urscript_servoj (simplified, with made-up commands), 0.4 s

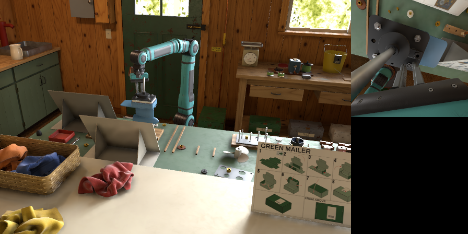R joints 24 -8 100 0 87 127, 535 -208 283, 0 1 -100, 49 -87 0, 17. Base. Camera 2325 427 967, -89 -20 -41, -22 97 2
servoj([0.4164, -0.1341, 1.7451, 0.0069, 1.5270, 2.2175])
rq_move(216)
set_base([0.000, 0.000, 0.0000])

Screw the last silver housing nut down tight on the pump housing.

servoj([0.4144, -0.1264, 1.7371, 0.0013, 1.5287, 1.2472])
set_base([0.000, 0.000, 0.0001])
